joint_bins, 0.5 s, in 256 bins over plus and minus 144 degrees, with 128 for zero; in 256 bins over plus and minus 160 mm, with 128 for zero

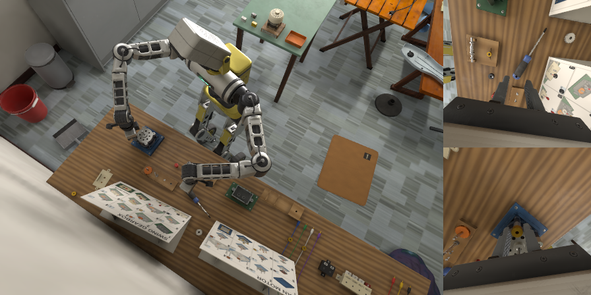R joints 106 24 -119 83 -72 70 74, 505 -127 99, 0 0 -100, -39 -92 0, 28. L joints 93 57 -87 96 -88 95 -36, 464 295 163, 0 0 -100, 97 25 0, 33. Torso joints 429. Base. Camera 600 582 1394, -27 -25 -93, -72 69 3

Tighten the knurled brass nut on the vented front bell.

125 129 132 128 125 131 72 64 128 128 128 128 128 128 128 76 127 128 128 128
